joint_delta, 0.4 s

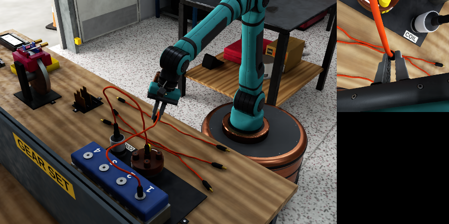R joints -29 6 97 -9 58 146, 707 325 150, 34 3 -94, 87 -39 30, 10. Camera 1065 1336 929, -30 -76 -58, -93 38 -1

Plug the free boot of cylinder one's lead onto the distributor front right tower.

R523514487705389606490
